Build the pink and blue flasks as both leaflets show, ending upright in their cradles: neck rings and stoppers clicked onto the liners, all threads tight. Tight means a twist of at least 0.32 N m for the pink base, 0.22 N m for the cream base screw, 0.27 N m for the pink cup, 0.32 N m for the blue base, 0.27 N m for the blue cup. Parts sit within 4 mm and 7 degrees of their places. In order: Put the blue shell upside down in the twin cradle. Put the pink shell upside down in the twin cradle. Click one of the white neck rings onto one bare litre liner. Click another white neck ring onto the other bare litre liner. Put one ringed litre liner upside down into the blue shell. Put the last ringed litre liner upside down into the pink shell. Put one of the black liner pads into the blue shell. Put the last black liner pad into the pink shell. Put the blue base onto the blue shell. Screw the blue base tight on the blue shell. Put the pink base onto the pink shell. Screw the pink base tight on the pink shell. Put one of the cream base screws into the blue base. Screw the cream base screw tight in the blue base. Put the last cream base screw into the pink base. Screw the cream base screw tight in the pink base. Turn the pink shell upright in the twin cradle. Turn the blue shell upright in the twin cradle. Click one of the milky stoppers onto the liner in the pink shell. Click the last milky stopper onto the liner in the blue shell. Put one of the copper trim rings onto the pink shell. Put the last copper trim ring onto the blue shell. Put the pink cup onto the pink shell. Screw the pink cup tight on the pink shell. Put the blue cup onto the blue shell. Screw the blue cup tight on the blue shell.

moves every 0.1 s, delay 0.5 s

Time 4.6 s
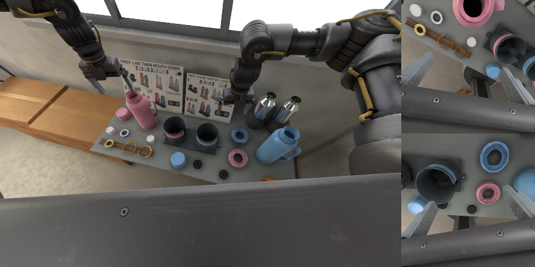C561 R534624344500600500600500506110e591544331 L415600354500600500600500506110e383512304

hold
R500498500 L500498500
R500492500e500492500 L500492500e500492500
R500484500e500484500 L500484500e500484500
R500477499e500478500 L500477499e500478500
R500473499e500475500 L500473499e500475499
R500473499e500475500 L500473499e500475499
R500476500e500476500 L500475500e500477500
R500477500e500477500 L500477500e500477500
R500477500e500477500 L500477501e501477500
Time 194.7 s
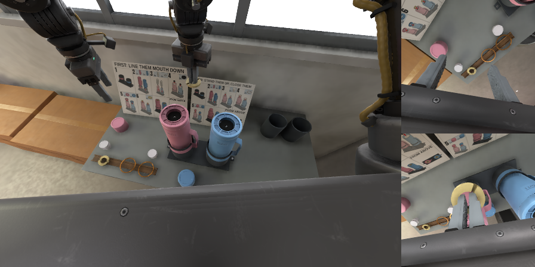C560 R492588352500600500594500465006e540493314 L417589340500600500533500405070e377505295

B497500497
B489500487
B476501469
R502498496 L502498497 B462502450
R505497495 L505496496 B454503439
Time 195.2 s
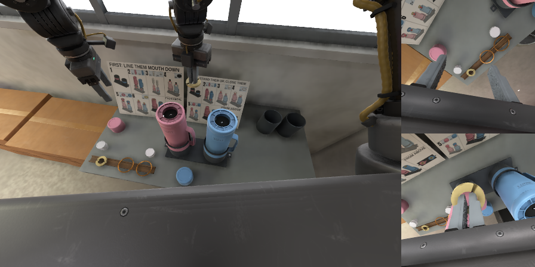C560 R492588352500600500594500465006e540493313 L417589340500600500533500405070e378505295

B453503440
B458502447
B470501462
R495501502 L495503502 B486500482
R496502504
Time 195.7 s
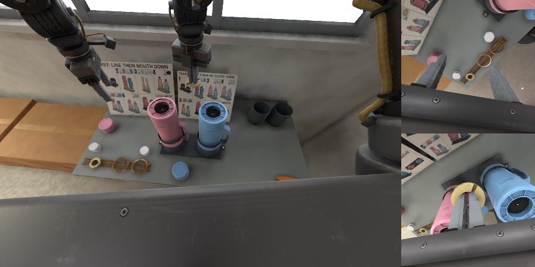C561 R492588352500600499594500465006e539493315 L417589340500600499533499406070e377505294

R498502504 L498502503
hold
hold
hold
hold
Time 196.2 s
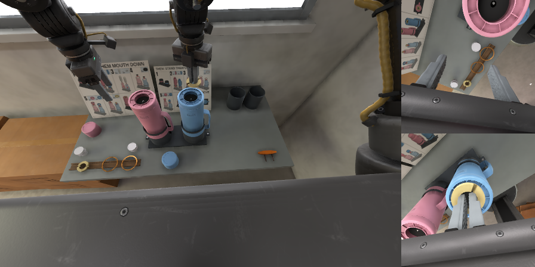C560 R492587352500600500594501465006e541493314 L417588341500600500533500406070e378505296

hold
hold
hold
hold
hold
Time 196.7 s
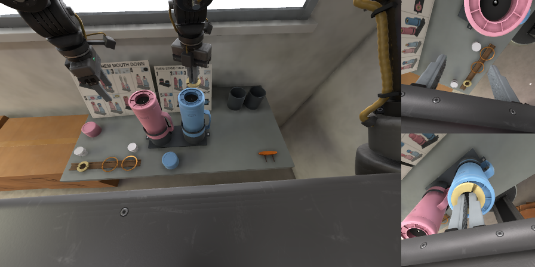C560 R492587352500600500594500465006e540493313 L417589340500600500533500405070e378505295

hold
hold
R498505494
R496511488
R495515483500501500500
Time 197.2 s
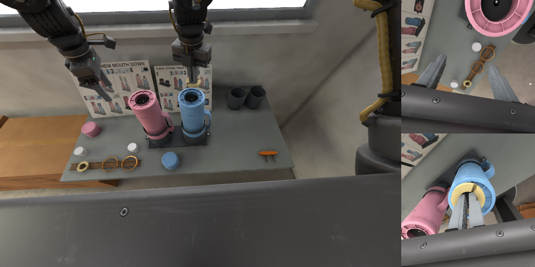C560 R492588352500600500594500465006e540493313 L417589340500600500533500405070e378505295

R494516483
R496515488
R498512494
R499510498
R500510499
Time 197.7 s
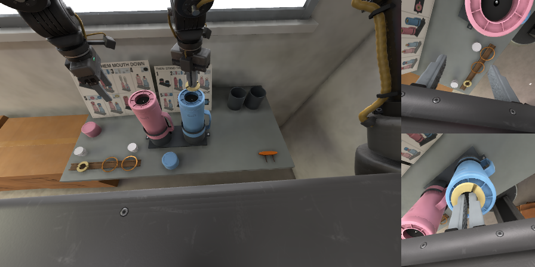C561 R491591349500600500594500465006e540494313 L417589340500600500533500405070e378505295

R501510499
R501509499500503500500
R500505500500517500500
R500502500500534500500
R500502500500549500500
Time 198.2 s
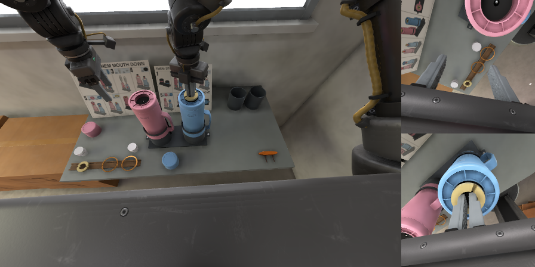C561 R489597345500600500593500464006e540496315 L417589340500600500533500405070e378505295

R500502500500557500500
R500502500500561501500
R500502500500563501500
R500502500500563500500
R500502500500562500500
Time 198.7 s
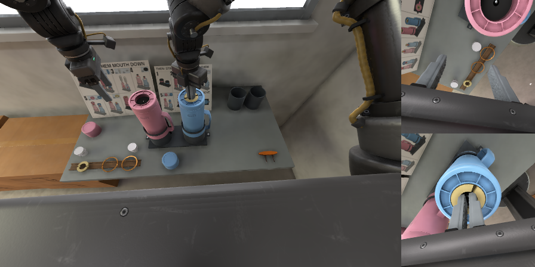C560 R490600345500600500578500437006e540499318 L417589340500600500533500405070e378505295

R500502500500561500500e505512507
R500502500500562500500
R500502500500562500500
R500502500500562500500
R500502500500561500500e501506503
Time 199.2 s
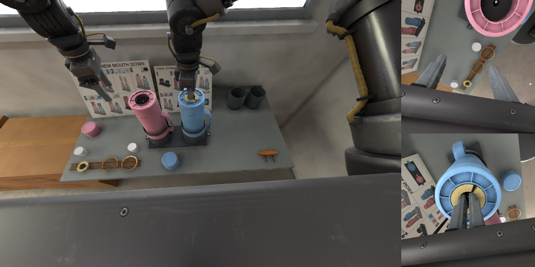C561 R490600345500600500482500402006e544506323 L417589340500600500533500405070e378505295

R500502500500561500500e499502501
R500502500500563500500e498498499
R500502500500563500500
R500502500500562500500e499501500
R500502500500562500500e499500500
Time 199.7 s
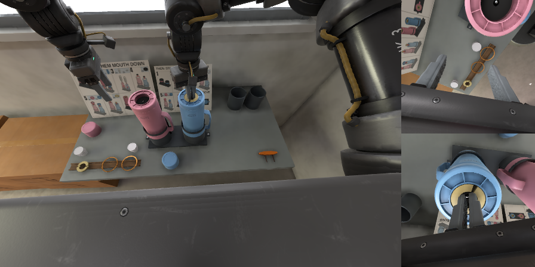C561 R490600345500600500404500471006e546513326 L417589340500600500533500406070e378505295

R500502500500562500500e498498499
R500502500500563500500e499502501
R500502500500562500500e499502501
R501502500499562500500e499501500
R501502500499562500500e500502501
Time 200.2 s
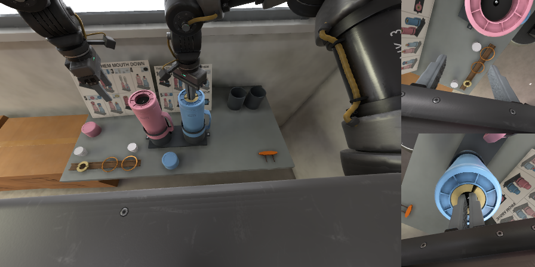C561 R489600345500600500430500571006e546513326 L417589340500600500533500405070e378505295

R500502500500560500500e501505502
R500502500500555500500e500502501
R500502500499546500500
R500502500499528500500
hold
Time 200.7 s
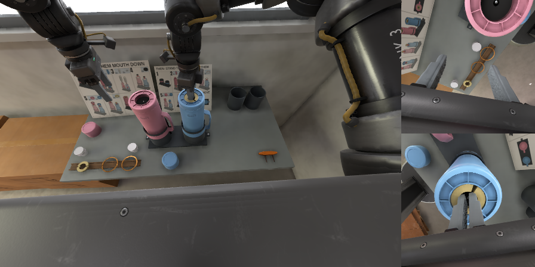C560 R490601345500600500531500595006e546513326 L417589340500600500533500406070e378504295

R500502500500502500500
hold
hold
R499501500
R499500500500500500495
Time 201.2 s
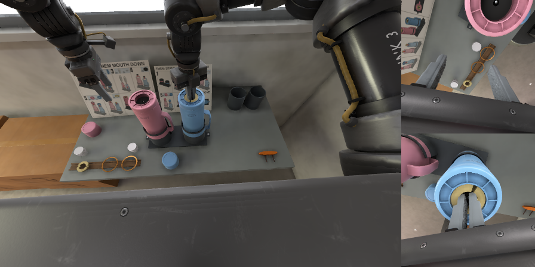C560 R489601345500600500587500549006e546514327 L417589340500600500533500405070e378505295

hold
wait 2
R500500500500498500500
R500500500500484500500e498494497
R500500500500467500500
R500500500500453500500
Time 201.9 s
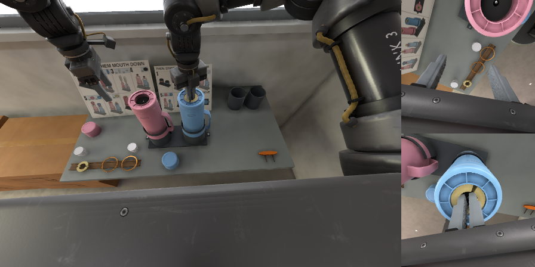C561 R489601345500600500588500548003e546514327 L417589340500600500533500405070e378505295

R500500500500445500500e496487493
R500499500500442500500
R500499500500441500500
R500500499500441500500
R500500500500441500500e494486491
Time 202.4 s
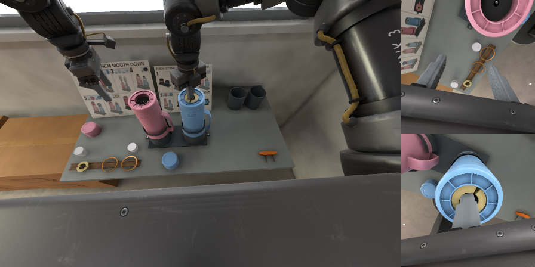C561 R489601345500600500575500566000e545512326 L417589340500600500533500405070e378505295

R500500500500441500500
R500499500500440500500
R500500499500440500500e494488490
R500500500500441500500e496493494
R500500500500441500500
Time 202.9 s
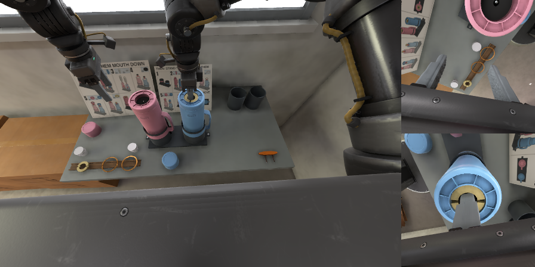C561 R489601345501600500483500599000e543507323 L417589340500600500533500405070e378505295

R500499500500441500500e501499500
R500499500500441500500e503502502
R500500500500440501500
R500500500500440500500e501500500
R500500500500441500500
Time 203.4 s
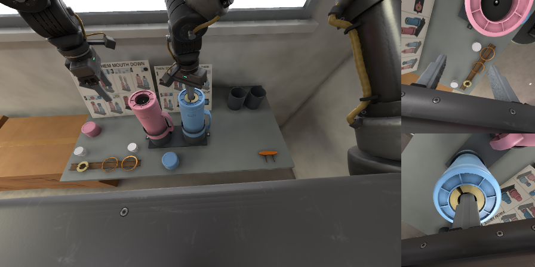C561 R489601345501600501406500534000e540501318 L417589340500600500533500406070e378505295

R500500500500441500500e500500500
R500500500500440500500e501501501
R500500499500441500500e501501501
R500500500500442500500e500501501
R500500500500448500500
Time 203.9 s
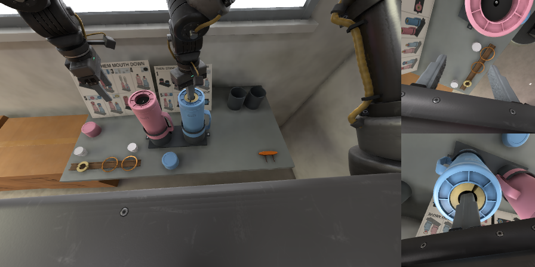C561 R489601345500600501425500434000e540500318 L417589340500600500533500405070e378505295

R500500500500457500515e501502501
R500500499500475500500
R500500500499494500500
R500500500500503500500
R500500500500507500500
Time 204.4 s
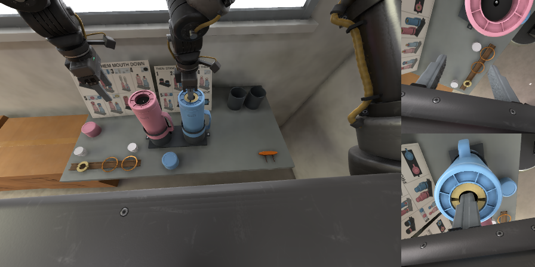C561 R489601345500600500519500402000e540500318 L417589340500600500533500405070e378505295

R500500500500520500500
R500501500500535500500
R500501500500548500500
R500501500500556500500
R500501500500560500500
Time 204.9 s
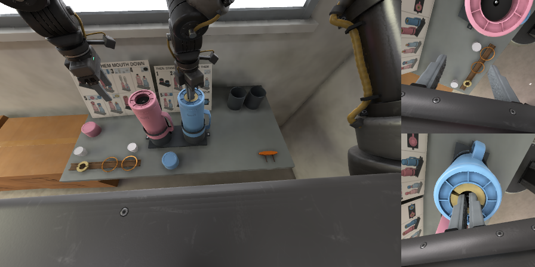C561 R489601345500600500554500416006e540501318 L417588340500600500533500406070e378504295

R500501500500561500500
R500501500500561500500
R500501500500561500500
R500501500500561501500e504512507
R500501500500561501500
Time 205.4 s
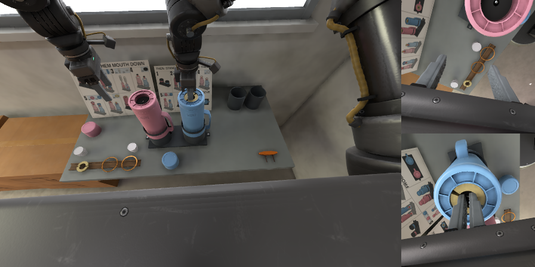C561 R489601345500600500491500400006e543505321 L417588340500600500533500405070e378504295

R500501499500561500500e501506503
R499501500500561500500e500504502
R499501499500561500500e499500500
R499501499500561501500e501502501
R499501500500561501500e500500500
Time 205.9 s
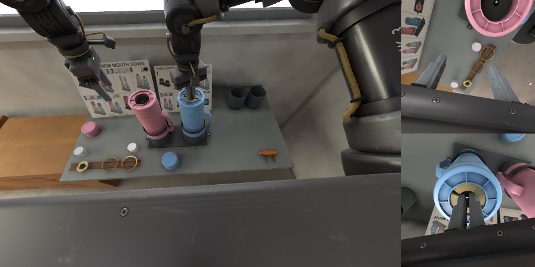C561 R489601345500600501408500461006e545512326 L417589340500600500533500405070e378504295

R499501500500561501500e500500500
R499501500500561500500e500500500
R499501500500560501500e501503502
R499502500500553501500e501499500
R500502500500544501500
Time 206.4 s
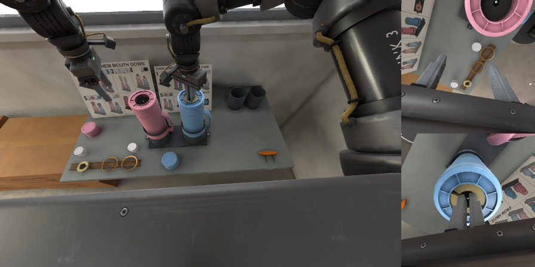C560 R489601345501600500423500564006e545514327 L417589340500600500533500405070e378505295

R500501500500527501500
R500501501
R500501501500503500500
hold
hold
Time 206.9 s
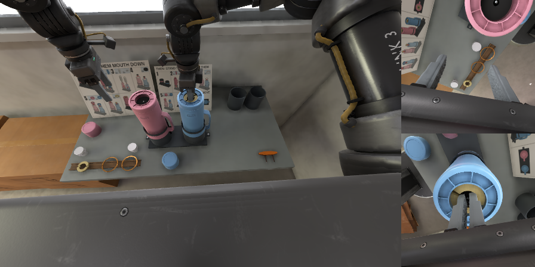C560 R489602345501600500516500599006e545513326 L417589340500600500533500405070e378505295

hold
hold
hold
R500501500500501500494
R500500500500500500500
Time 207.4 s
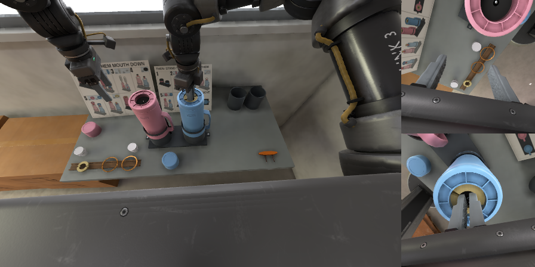C560 R489601345501600500538500593006e545514327 L417589340500600500533500405070e378505295

hold
hold
hold
hold
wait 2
R500490500 L494507496500500500460
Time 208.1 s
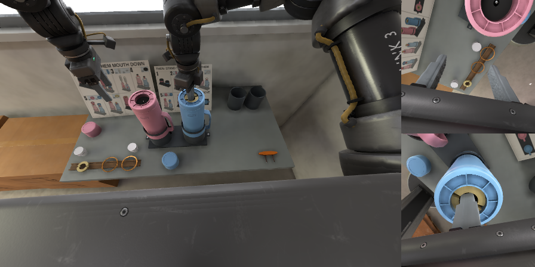C561 R489602345501600500538500593000e545514327 L417589340500600500533500405070e378505295

R500481500e499482491 L487515491500500500460
R499475500e498475487 L477525485500500500460
R499477499e498479489 L470532481
R499485499 L466536479500498500460
L466537479500497500460
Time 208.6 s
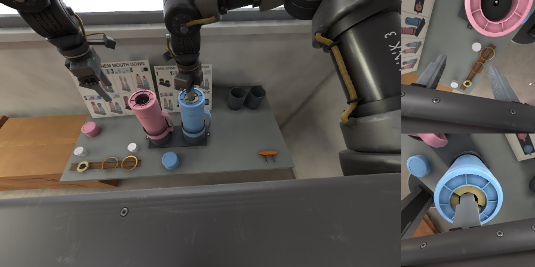C561 R489601345501600500538500592000e545514327 L417589340500600500533500405070e378505295

R501500501 L466539479500494500473
L466538479500492500500
L466537478500490500500e476524477
L466537478500488500500e477529476
L466537478500487500500e476535473
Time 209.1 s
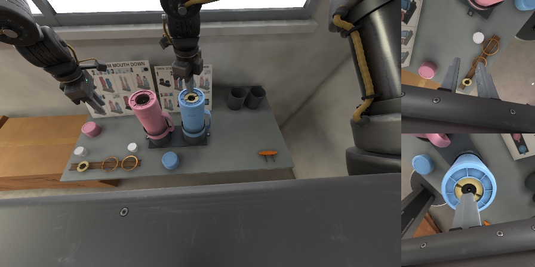C560 R489591345501600500538500593000e545505323 L403604332500600500534500406020e367513290

L466537479500487501500e479536474
L465538479500487501500e480534470
L466538479501487500500e485533471
L466538478501486500500e486530469
L466537479500487500500e489527472
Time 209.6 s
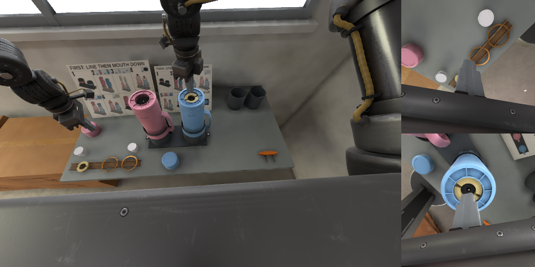C560 R489591345501600500538500593000e545505322 L386623321501600499550499413000e353528278

Re500501500 L465537478500487501500e492524474
L466537478500487501500
L467536479501487500500
L468536480501488500500
L474529483500490500500
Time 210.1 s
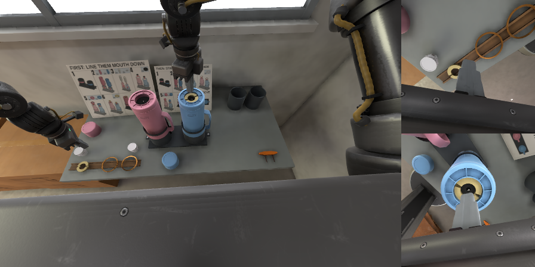C561 R489591345501600500538500593000e545505322 L368643310500600500569499427000e343546263

L482519488500493501500
L491509495501496501500
hold
hold
hold
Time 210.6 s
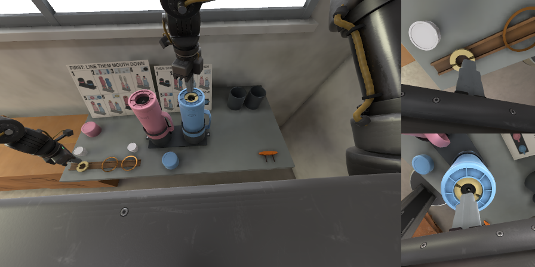C560 R489591345501600500538500593000e545505322 L350662299500600500583500444000e340555252

hold
hold
L501505500
L502510500
L502514500
L501513501
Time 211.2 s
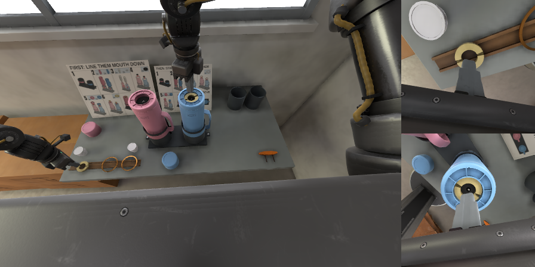C561 R489591345501600500538500593000e545505322 L347666297500600500586500449000e340556251

L500513500
L500511500500500499511e502509505
L500507500500502500500
L500502499500503500500
L500502499500504500500
L500502499500504500500
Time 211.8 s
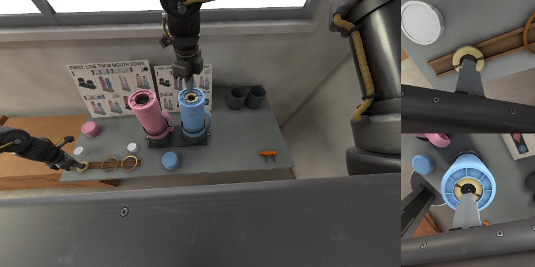C561 R489591345501600500538500593000e545505322 L348671297500600500586500449000e341558254

hold
hold
R509499500 L499492499
R520499501 L499481499
R536498502500501500500 L501463501
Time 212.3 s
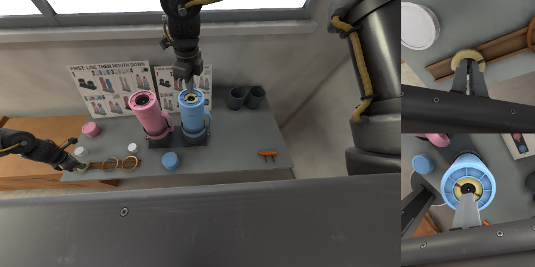C560 R489592345501600500538500593000e545506323 L347674297500600500584500446006e341561255

R549498502500502500500 L502450501500499500500
R556497502500506500500e551495499 L504442501500498500500
R557497502500511500500e552496496 L508442503499497500500
R556497503500516500500e552498494 L517446509499497500500
R556497503500519500500e551500493 L527452515499497500500
